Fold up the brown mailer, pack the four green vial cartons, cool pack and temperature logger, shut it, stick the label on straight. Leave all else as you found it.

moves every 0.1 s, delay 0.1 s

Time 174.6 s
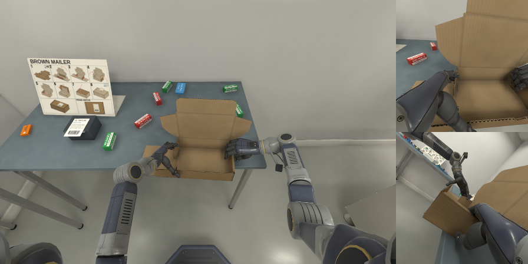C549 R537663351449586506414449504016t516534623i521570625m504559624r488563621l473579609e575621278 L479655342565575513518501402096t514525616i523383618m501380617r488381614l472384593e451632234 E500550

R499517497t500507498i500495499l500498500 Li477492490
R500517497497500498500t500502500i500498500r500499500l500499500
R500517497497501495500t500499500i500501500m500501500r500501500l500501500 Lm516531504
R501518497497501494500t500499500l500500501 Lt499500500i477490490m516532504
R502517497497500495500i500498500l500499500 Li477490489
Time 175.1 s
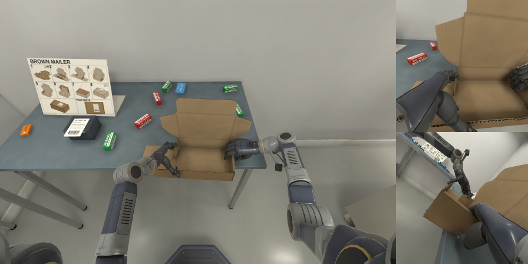C549 R538664351454589506411454504019t516533623i521574625m504560624r488565621l473582608e575622277 L479655342565575513518501402096t515525616i523384617m501380617r488381614l472384593e451632234 E500550

R502517497497500496500m500499500
R501517497r500498500 Li477489489
Ri500496500l500496501
R501516496i500495500 Li477488489
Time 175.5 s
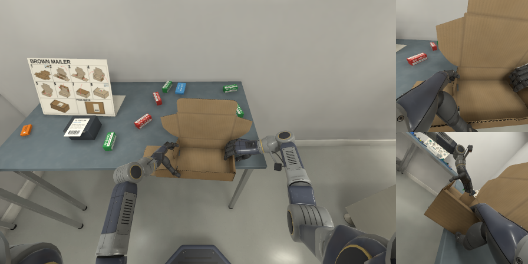C549 R538665351457590506410457504019t516533623i521573625m504559624r487564622l472582608e575622277 L479655342565575513518501402096t516525616i523383617m502380617r488381614l472384593e451632234 E500550

Rl500495501 Li477488488
Ri500495499r500498499 Lm515533504
Rl501495501
Rt500501500i500496499l501495501
Li477487487
R501514497t500501500i500498500m500501500r500501500 Lt498500500
R501506497t500501500e504499500
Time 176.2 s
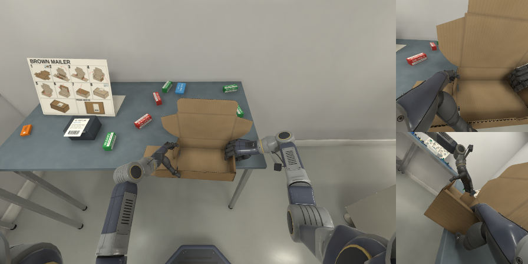C549 R538665351458590506410458504018t516532623i521570624m504559624r487563621l473581608e575622276 L479655342565575512518501402096t516525616i523383617m502380617r488381614l472384593e451632234 E500550

R501498497t500499500i499499501m500502500r500502501l501496501 Li477486487
R501492497i499500501m500501500
R500488498l501499500 Li477486486
R500488499t500501500i500502500 Li477486486m515534503
